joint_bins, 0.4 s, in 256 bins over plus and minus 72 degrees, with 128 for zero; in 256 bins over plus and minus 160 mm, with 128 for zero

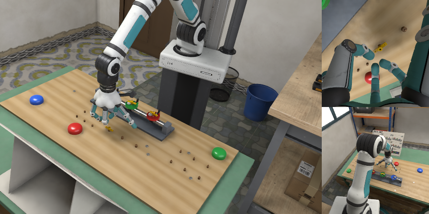R joints 18 35 100 1 45 0, 583 -164 61, 0 1 -100, 95 -31 0, 17, tips 0 -17 133, 112 -36 130, 9 13 132, -10 13 132, -113 -37 129. Torso joints 602. Base. Camera 1397 268 812, -78 -21 -58, -34 93 12

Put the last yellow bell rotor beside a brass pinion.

126 130 127 128 126 130 34 128 126 128 128 128 128 130 129 128 128 129 128 128 128 128 128 128 128 128
